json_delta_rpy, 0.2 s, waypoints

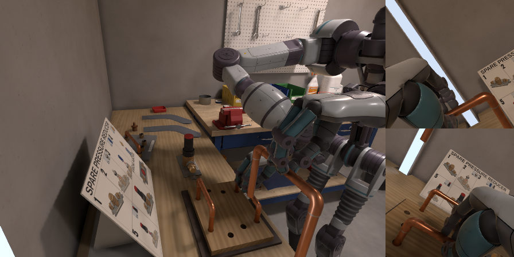R 601 35 946, 39 -6 -92, 90 -17 40, 10, tips 21 44 153, 34 74 155, 9 74 155. L 736 252 1202, 49 -9 -87, -85 14 -50, 10, tips 21 -42 153, 33 -72 155, 8 -72 154. Base. Camera 1013 455 1394, -40 -82 -40, -91 42 3

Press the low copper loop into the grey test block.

{"right": {"position": {"x": -0.5, "y": 0.9, "z": 16.0}, "rotation": {"roll": -0.4, "pitch": -0.3, "yaw": 0.0}, "grip": 0.00, "thumb": {"thumb_x": 2.1, "thumb_y": 21.4, "thumb_z": -7.6}, "index": {"index_x": -2.3, "index_y": -9.5, "index_z": -3.7}, "middle": {"middle_x": -0.4, "middle_y": -10.2, "middle_z": -5.0}}, "left": {"position": {"x": -0.3, "y": 0.0, "z": 0.4}, "grip": 0.00, "thumb": {"thumb_x": 2.6, "thumb_y": -21.0, "thumb_z": -7.0}, "index": {"index_x": -1.9, "index_y": 11.7, "index_z": -4.2}, "middle": {"middle_x": -0.5, "middle_y": 8.4, "middle_z": -3.7}}, "base": {"forward": -0.2, "left": -0.1, "turn_left": 0.0}}
